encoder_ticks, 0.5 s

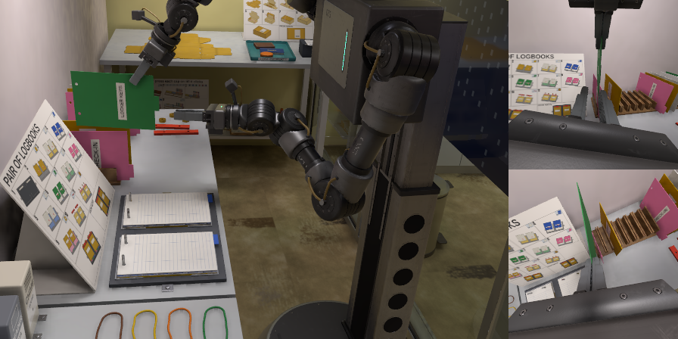R joints 121 4 -118 101 -71 -8 18, 613 -99 1159, 55 -14 -82, -25 -97 0, 1. L joints 10 -7 -63 113 58 -27 -36, 507 -56 1075, 97 -24 -2, -23 -95 -21, 20. Torso joints 826. Base. Camera 613 1293 1616, -20 -87 -46, -98 20 5
3420,2098,703,3193,1243,1962,2256,1,2162,1970,1330,3339,2702,1745,1633,20,826,0,0,2048

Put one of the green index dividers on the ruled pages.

3420,2099,702,3192,1244,1961,2255,0,2256,1982,1258,3306,2777,1713,1780,20,826,0,0,2048
